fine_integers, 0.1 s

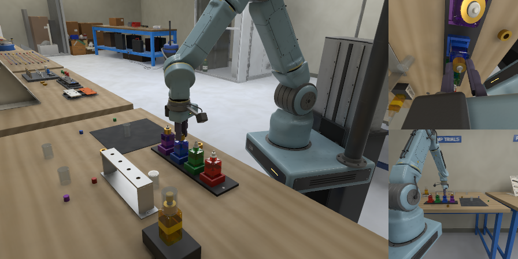R 491 66 97, 0 0 -100, -71 -70 0, 22. Base. Camera 637 818 448, -23 -89 -40, -97 24 2
49113,6637,9737,28964,-12131,13,2178,0,0,0

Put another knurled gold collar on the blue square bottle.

49361,6167,9637,24859,-19059,71,1221,-6,16,0
